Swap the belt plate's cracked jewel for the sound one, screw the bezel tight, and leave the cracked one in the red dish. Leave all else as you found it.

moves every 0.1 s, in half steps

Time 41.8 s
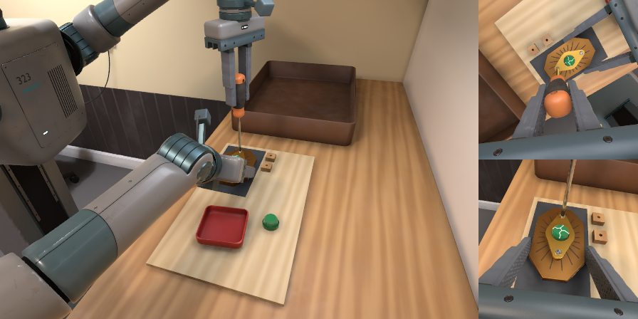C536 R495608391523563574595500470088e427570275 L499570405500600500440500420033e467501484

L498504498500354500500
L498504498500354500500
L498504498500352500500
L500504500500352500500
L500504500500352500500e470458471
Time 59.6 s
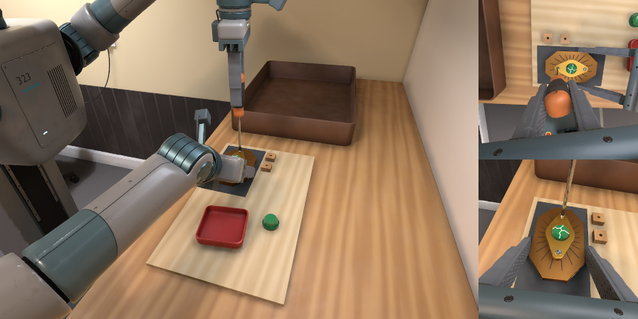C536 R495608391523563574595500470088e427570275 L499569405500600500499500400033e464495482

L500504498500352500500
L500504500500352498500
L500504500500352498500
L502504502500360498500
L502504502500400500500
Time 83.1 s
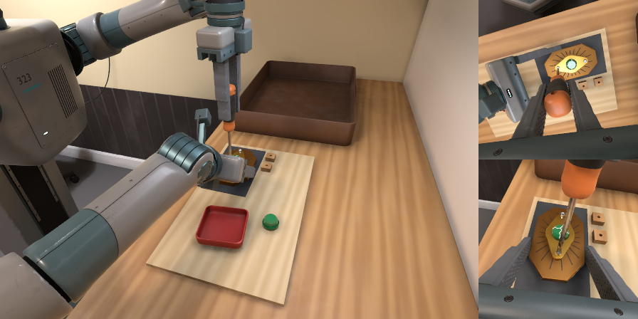C536 R495608391523563574595500470088e427570275 L495569387500600500545500589033e476521468

L498510502500474500500e492474503
L498506504500416500500e490470505
L497506506500376500500
L497504506500360500500
L497504506500356500500
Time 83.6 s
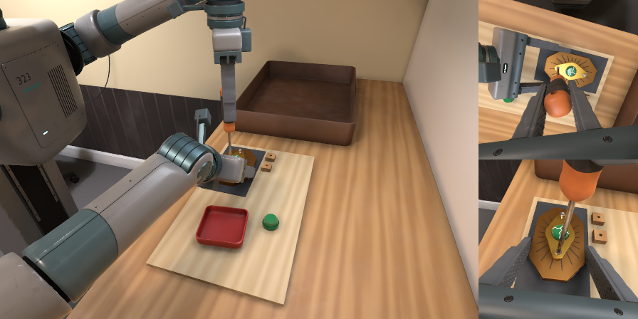C536 R495608391523563574595500470088e427570275 L495570388500600500481500598033e474515469

L495504506500354500500
L496504504500354500500e488472501
L494504503500354500500
L494504503500358500500
L494504503500362500500
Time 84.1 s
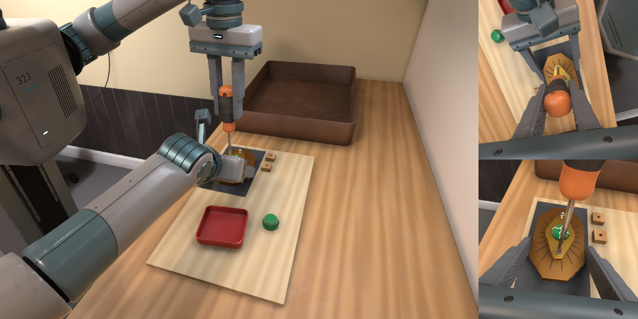C536 R495608391523563574595500470088e427570275 L494570388500600500406500534033e471508470

L494504501500362500500
L494504501500358500500
L494504499500356500500
L494504499500354498500
L494504499500354498500
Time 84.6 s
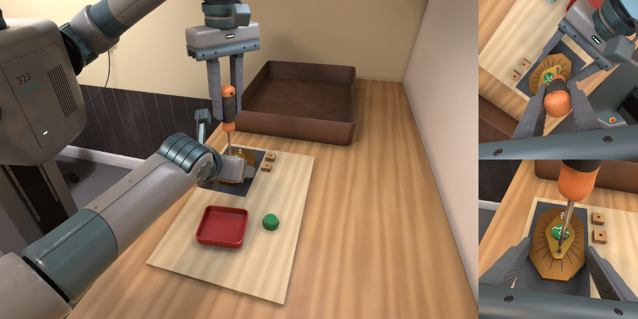C536 R495608391523563574595500470088e427570275 L493570388500600501421500438033e467501469

L496504498500354500500
L496504498498354500500
L498504498500354500500e472462479
L498504498500352498500
L498504498500352498500
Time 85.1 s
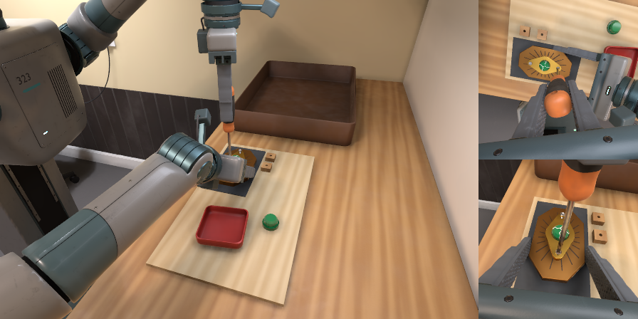C536 R495608391523563574595500470088e427570275 L493570388500600500514500401033e462493466

L500504498500354498500
L500504498500354498500
L502504500500354500500
L502504500500356500500e461464462
L500504500500390498500
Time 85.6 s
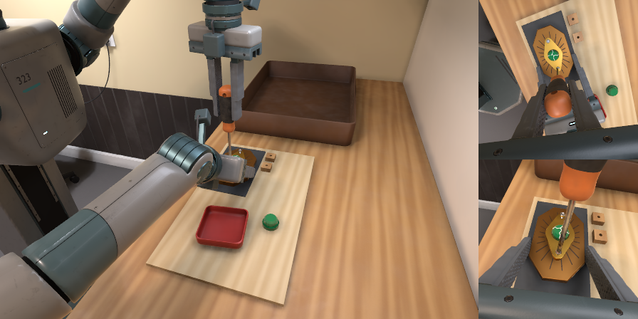C536 R495608391523563574595500470088e427570275 L494570387499600500592501461033e454484461

L498504500500436498500
L498504502
hold
hold
hold
L498496502
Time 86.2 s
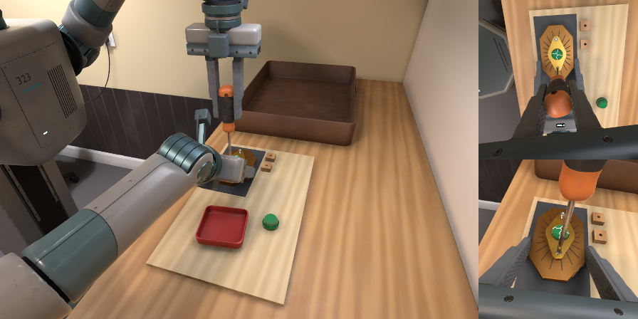C536 R495608391523563574595500470088e427570275 L494570387500600500598500478033e451482458

L498488502500506500500
L498488502500546500500
L496488504500590500500
L496494504498624500500
L495496506498638500500
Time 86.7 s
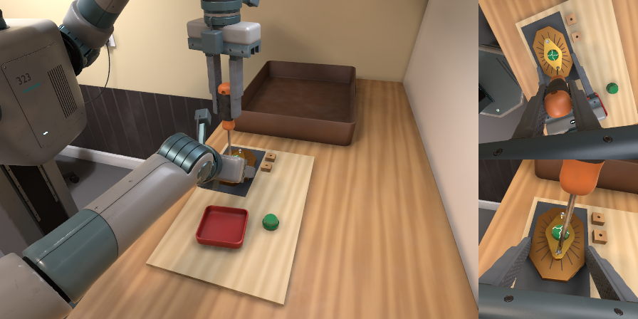C536 R495608391523563574596500470088e427570275 L494568387500600500581500441033e454484461

L495498506498642500500
L495498506500644500500
L495498506500644500500
L497498506500644500500e535546515
L499498506500644500500
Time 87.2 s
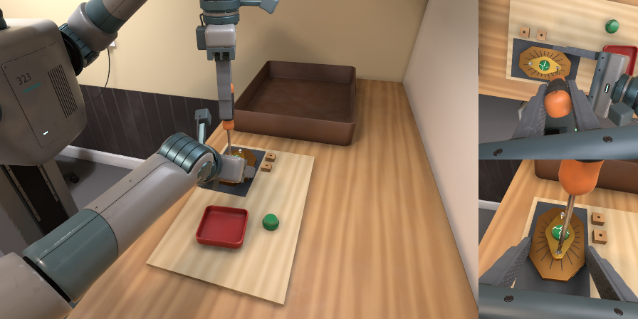C536 R495608391523563574596500470088e427570275 L493568388500600500491500400033e462494467

L499498506500644500500
L500498504500644500500
L500498504500644500500
L502498504500644500500e524544504
L502498504500644500500
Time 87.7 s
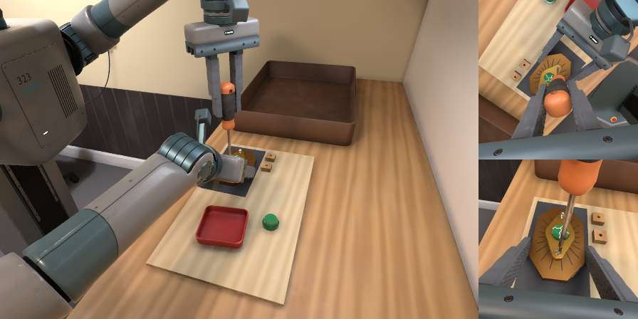C536 R495608391523563574595500470088e427570275 L493568388500600500409500458033e468502470

L502498504500644500500
L502498502500646500500
L502498502500646502500e518538498
L502498500500644500500
L500500500500644500500
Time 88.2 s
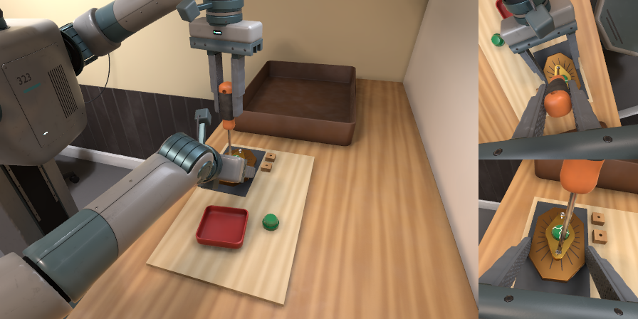C536 R495608391523563574595500470088e427570275 L494568388500600500418500557033e472510470

L500498500500644500500
L498498500500646500500
L498498498500644500500
L498500498500644500500e509528491
L498502500500636500500
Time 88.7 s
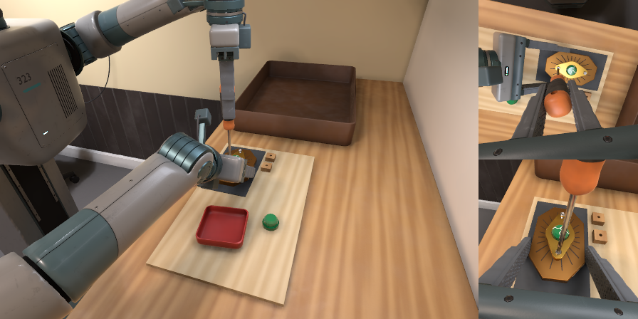C536 R495608391523563574596500470088e427570275 L495568388500600500508500600033e475517469

L498508500500598500500
L498512502500546500500
L498510504500474498500
L498506504500416500500
L497506506500378500500
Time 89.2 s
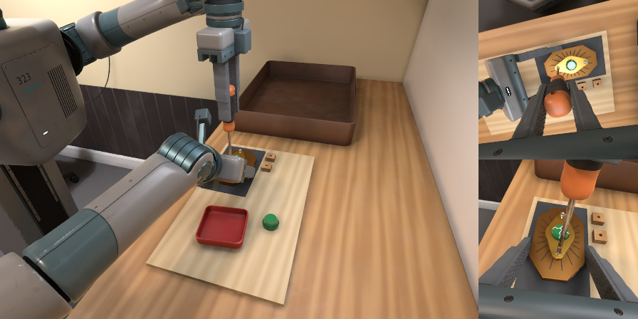C536 R495608391523563574595500470088e427570275 L495569388500600500530500595033e475518469

L497506506500360500500
L497504506500356500500e491476505
L495504506500354500500
L495504506500354500500
L496504504500352500500
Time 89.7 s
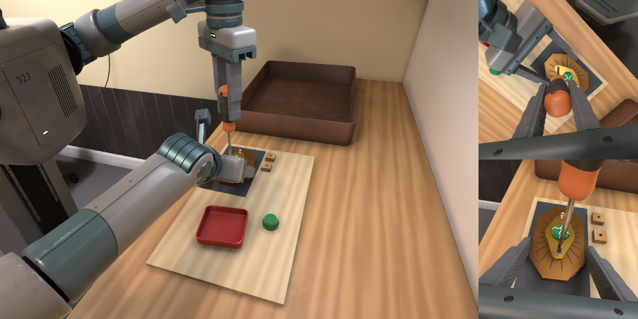C536 R495608391523563574595500470088e427570275 L494570388500600500435500576033e473513470

L494504503500352500500e486470501
L494504501500352500500
L494504501500354500500
L494504501500354500500e480464496
L494504499498354500500
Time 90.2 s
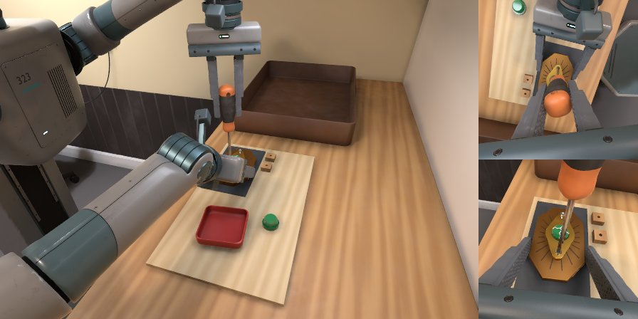C536 R495608391523563574595500470088e427570275 L494569388500600501402500482033e470506470

L494504499498352500500
L496504498500352500500
L496504498500352500500
L496504498500354500500e475462484
L496504498500354498500
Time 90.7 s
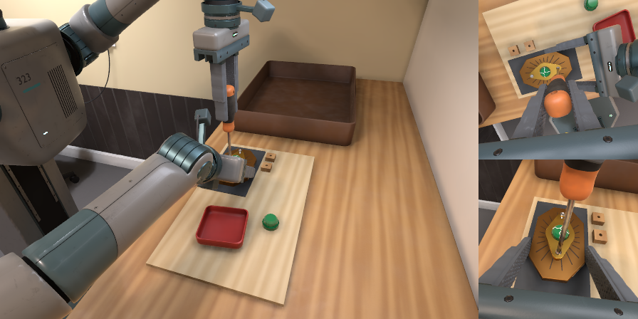C536 R495608391523563574595500470088e427570275 L493569388499600500467500406033e465497468

L498504498500354498500
L498504498500352498500
L500504498500352500500
L500504498500352500500e465460469
L502504500500354500500
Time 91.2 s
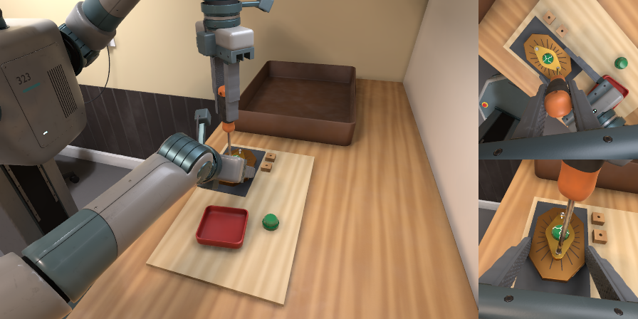C536 R495608391523563574595500470088e427570275 L493569387500600500565501424033e458488464

L502504500500362498500
L500504500500400498500
L500504502500444498500
hold
hold
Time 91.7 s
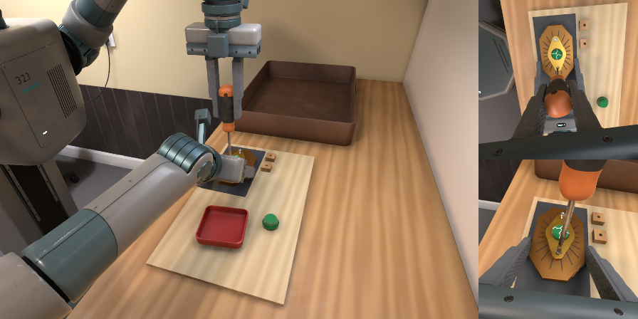C536 R495608391523563574595500470088e427570275 L494569387500600500597500477033e453483459

hold
hold
L498496502500498500500
L498488502500506500500
L498488502500544500500
L496488504498590500500
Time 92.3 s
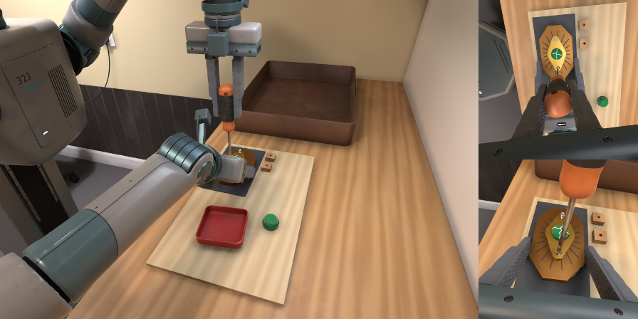C536 R495608391523563574596500470088e427570275 L494569387500600501596500472033e453483460

L495494506498624500500
L495496506498638500500
L495498506500642500500
L496498504500644500500e535546517
L496498504500644500500
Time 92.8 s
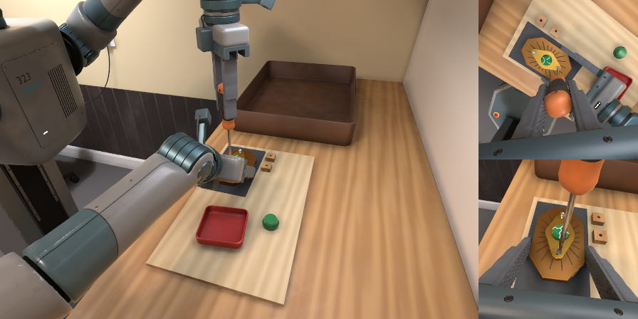C536 R495608391523563574595500470088e427570275 L493568387500600500532500405033e460491466

L497498506500644500500
L497498506500644500500
L499498506500644500500
L499498506500644500500
L500498504500644500500e526544506
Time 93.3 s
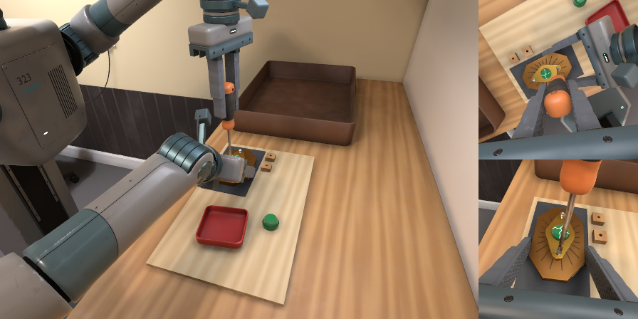C536 R495608391523563574596500470088e427570275 L493568388500600500434500424033e467500469

L502498504500644500500
L502498504500644502500
L502498504500646502500e522542500
L502498502500646500500
L502498502500646500500
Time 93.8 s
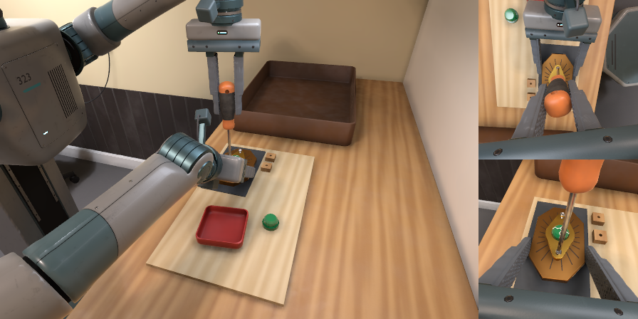C536 R495608391523563574595500470088e427570275 L494568388500600500402500519033e471508470

L500500502500644500500
L500498500500644500500
L500498500500644500500e513534489
L500498498500644500500
L500498498500644500500
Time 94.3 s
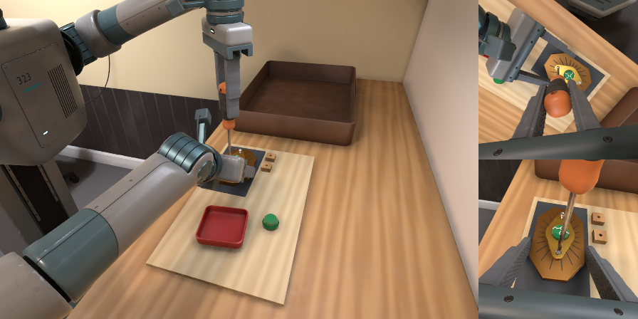C536 R495608391523563574595500470088e427570275 L494568388500600500467500594033e474515469

L498500498500644500500
L498502500500638500500e509526491
L498508502500598500500
L498512502500546500500
L498510502500474500500
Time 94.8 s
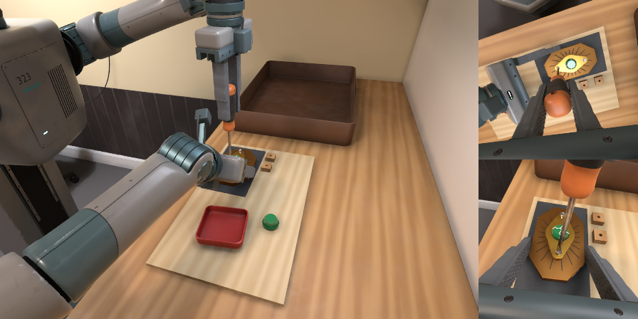C536 R495608391523563574595500470088e427570275 L495569387500600500546500589033e476520468

L498506504500416500500
L497506506500376500500
L497506506500360500500
L497504506500356500500e491478505
L495504506500354500500
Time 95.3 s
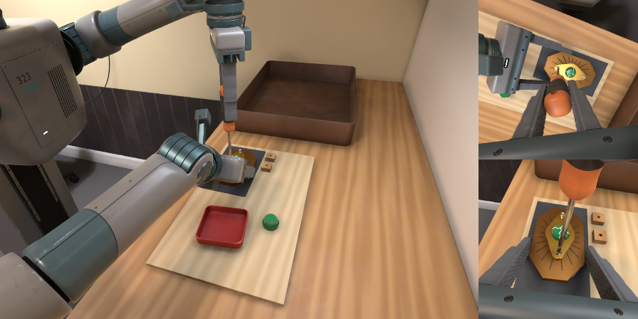C536 R495608391523563574595500470088e427570275 L495569388500600500471500596033e475517469

L496504504500354500500
L494504503500352500500e488470503
L494504503500352500500
L494504503500352500500
L494504501498354500500
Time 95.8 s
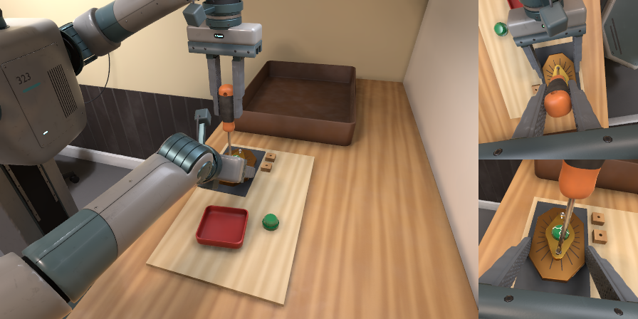C536 R495608391523563574595500470088e427570275 L494569388500600501403500523033e472509470

L494504501500354500500e484470497
L494504499500354500500
L494504499500354500500
L494504497500352500500e479464490
L496504498498352500500
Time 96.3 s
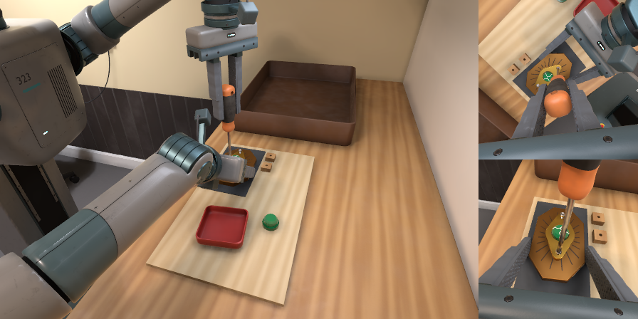C536 R495608391523563574595500470088e427570275 L493569388500600500431500428033e468502469

L496504498500352500500
L498504498500354500500e474460482
L498504498500354500500
L498504498500354498500
L500504498500354498500
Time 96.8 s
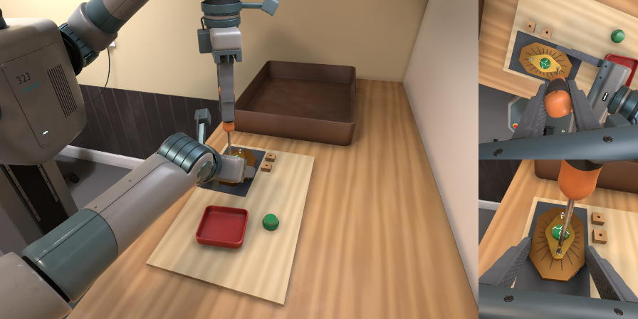C536 R495608391523563574595500470088e427570275 L493569387500600500528500404033e462493466

L500504498500352498500
L502504500500352500500
L502504500500360500500
L500504500500400500500
L498504502500444498500
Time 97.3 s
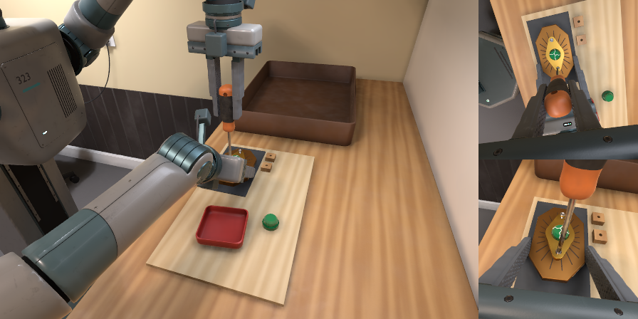C536 R495608391523563574595500470088e427570275 L494569387499600500595501469033e455485461

L498504502
hold
hold
hold
L498496502
L498488502500506500500
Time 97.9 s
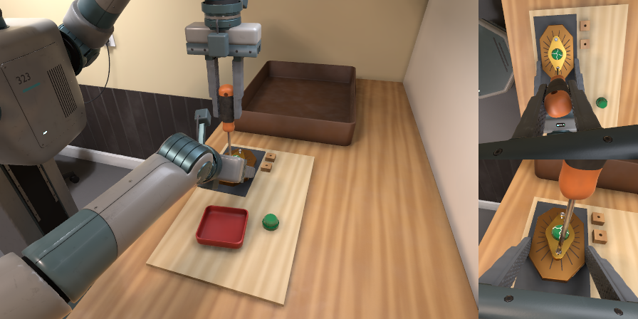C536 R495608391523563574595500470088e427570275 L494569387500600500598500478033e454484461

L498488502500546500500e510512505
L496488504500590500500e523524514
L496494504500624500500e532536521
L495496506500638500500
L495498506500642500500
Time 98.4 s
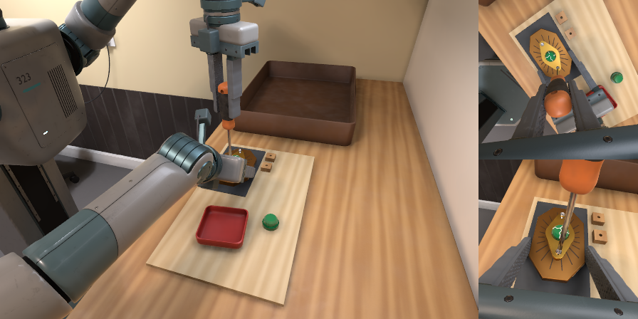C536 R495608391523563574596500470088e427570275 L493568387500600501568500426033e458488464

L495498506498644500500
L497498506498644500500
L497498506500644502500
L497498506500644500500e529546509
L500498504500644500500
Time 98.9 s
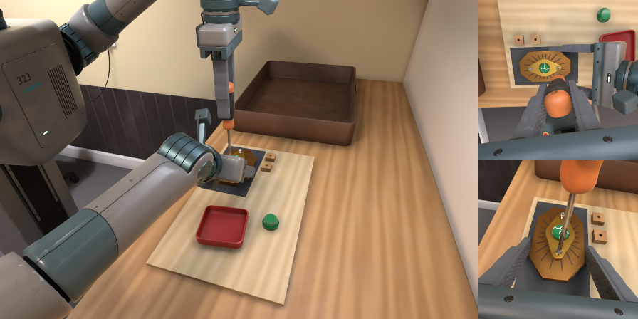C536 R495608391523563574596500470088e427570275 L493568388500600500471500404033e465498468

L500498504500644500500
L499498506500644500500
L501498506500644500500e524542504
L502498504500646500500
L502498502500646500500
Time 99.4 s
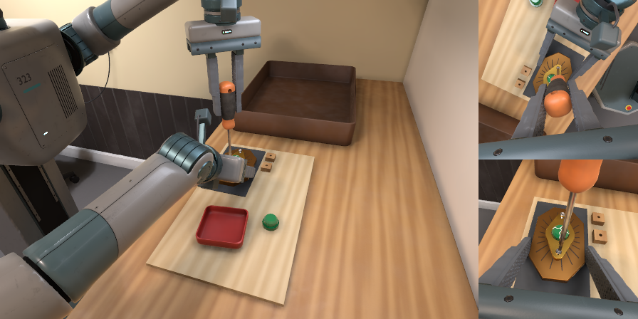C536 R495608391523563574596500470088e427570275 L494568388500600500403500477033e470506470

L500500502500644500500
L502498502500644500500e516536495
L502498502500644500500
L500498500500644500500
L500498498500646500500
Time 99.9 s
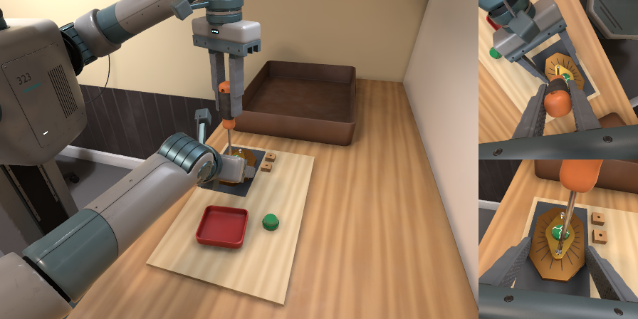C536 R495608391523563574596500470088e427570275 L494568388500600500431500573033e473513470

L500498498500646500500
L498498498500644500500
L498500500500644500500e509526489
L498502500500636500500
L498506500500598500500e503512494
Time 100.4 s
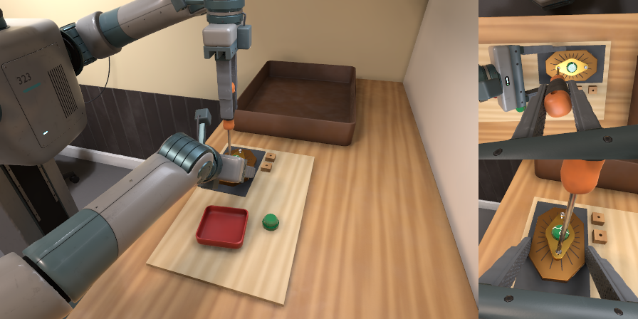C536 R495608391523563574595500470088e427570275 L495568388500600500528500596033e475519469

L498512502500546500500e498496500
L498510502500474498500e492478501
L498506504500416500500e490472505
L497506506500378500500
L497506506500360500500
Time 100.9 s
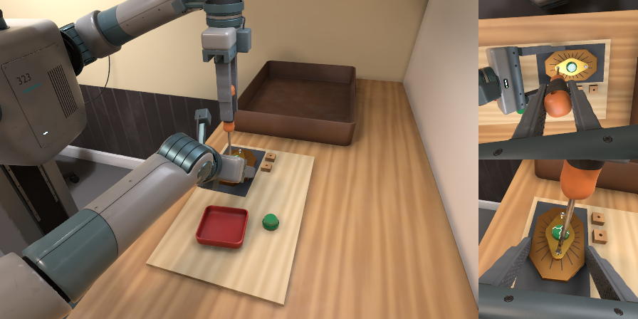C536 R495608391523563574595500470088e427570275 L495569388500600500512500599033e474515469

L497504506500354500500
L495504506500354500500
L495504506500354500500e488470503
L494504503500354500500
L494504503500356500500
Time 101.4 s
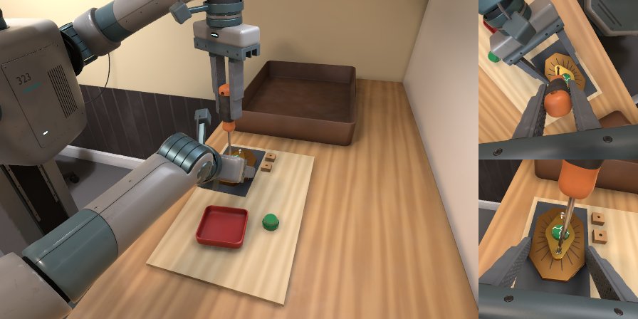C536 R495608391523563574595500470088e427570275 L494569388500600500421500561033e471509470

L494504503500360500500
L494504501498362500500
L494504501498358500500
L494504499500356500500
L494504499500354500500
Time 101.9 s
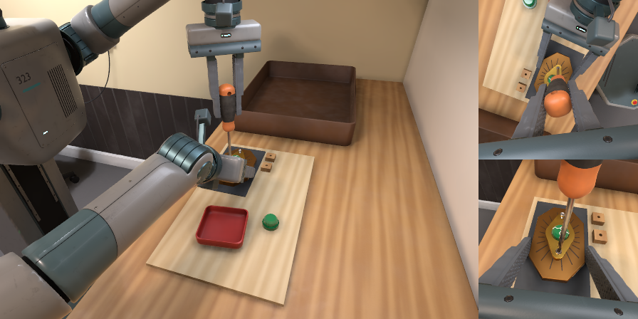C536 R495608391523563574595500470088e427570275 L494569388500600500406500466033e468502470

L496504498500354500500
L496504498498354500500
L496504498498352500500
L496504498500352498500e472462479
L498504498500352498500
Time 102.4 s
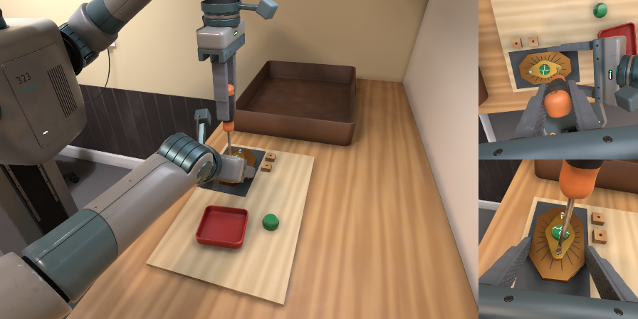C536 R495608391523563574595500470088e427570275 L493569388500600500483500402033e463494467

L498504498500354500500
L500504498500354500500e464462471
L500504498500354500500
L500504498500352498500
L500504500500356498500
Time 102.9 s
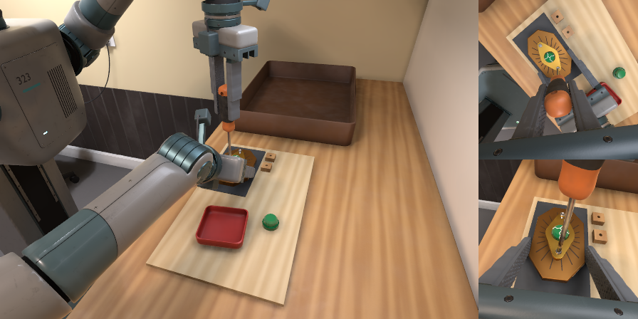C536 R495608391523563574595500470088e427570275 L493569387500600500576500435033e455485461

L500504502500390498500
L500504502500436500500
hold
hold
hold
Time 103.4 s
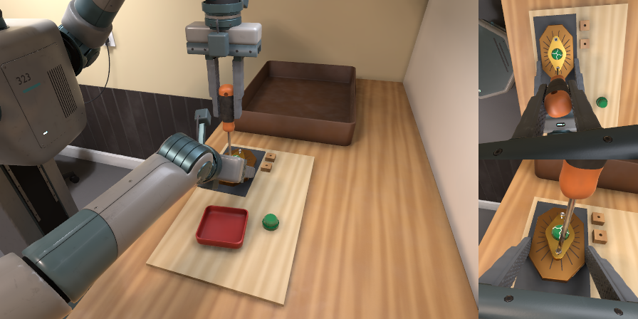C536 R495608391523563574595500470088e427570275 L494569387500600500598500478033e451482458

hold
L498496502
L498488502500506500500
L498488502500546500500
L496488504500590500500
L495494506498624500500
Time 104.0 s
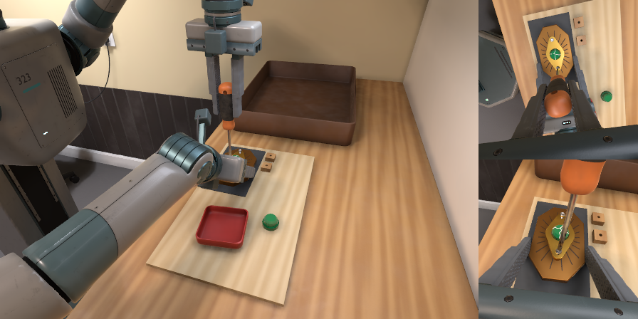C536 R495608391523563574595500470088e427570275 L494568387500600501591501458033e453483460

L495496506498638500500
L495498506498642500500e540542526
L496498504500644500500
L495498506500644500500
L497498506500644500500
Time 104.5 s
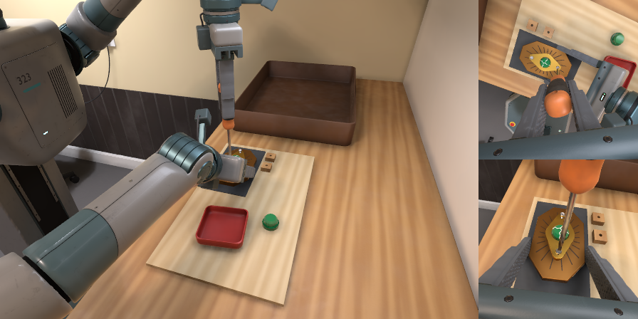C536 R495608391523563574595500470088e427570275 L493568387500600500512500401033e460491466

L497498506498644500500
L499498506498644500500e531544513
L499498506500644500500
L499498506500644500500
L500498504500644500500
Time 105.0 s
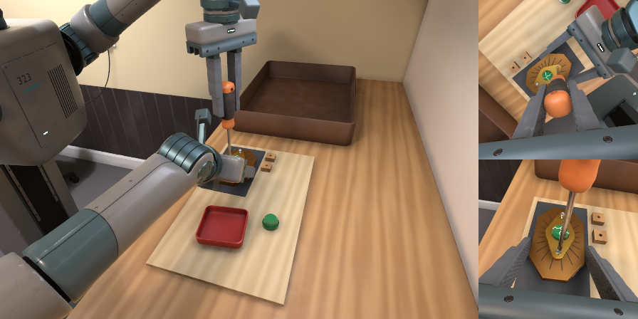C536 R495608391523563574595500470088e427570275 L493568388500600500420500440033e466500469

L502498504500644500500
L502500504500644500500
L502500502500644500500e520540498
L502498500500644500500
L502498500500646500500
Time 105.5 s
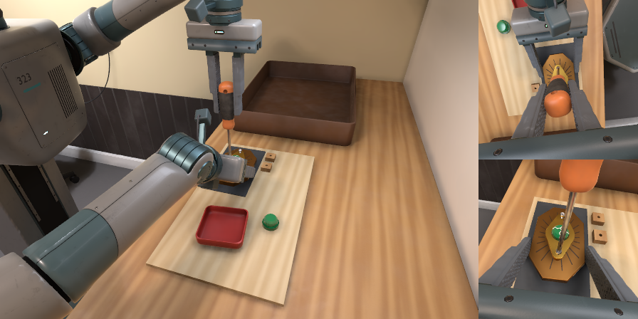C536 R495608391523563574596500470088e427570275 L494568388500600500408500538033e471508470

L500498500500646500500
L500498500500646500500
L500498500500644500500e513532491
L500498498500644500500
L498500498500644500500
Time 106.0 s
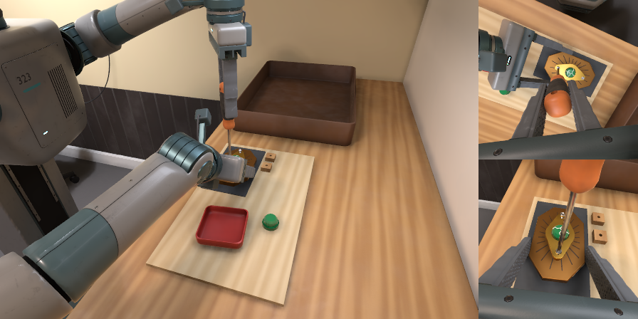C536 R495608391523563574595500470088e427570275 L495568388500600500487500599033e474515469

L498502500500636500500
L498508500500598500500
L498512502500546500500
L498510504500474500500
L498506504500416500500e496488504
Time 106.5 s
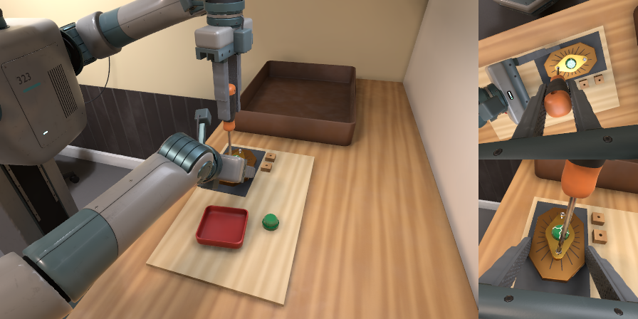C536 R495608391523563574595500470088e427570275 L495569387500600500543500590033e475519468

L497506506500376500500
L497504506500360500500
L495504506500356500500
L495504506500354500500
L496504504500354500500e488472503
